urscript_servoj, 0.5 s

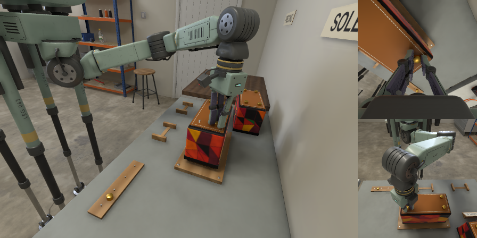R joints -37 104 80 78 78 102 93, 801 -40 968, 0 0 -100, 68 -73 0, 16. Torso joints 618. Base. Camera 804 -490 1209, -23 84 -49, 95 30 6
servoj([-0.6410, 1.8181, 1.3993, 1.3657, 1.3562, 1.7806, 1.6230])
rq_move(221)
set_torso([0.618])
set_base([0.000, 0.000, 0.0000])

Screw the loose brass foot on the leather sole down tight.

servoj([-0.6428, 1.8109, 1.3885, 1.3707, 1.3618, 1.7895, 2.7334])
rq_move(199)
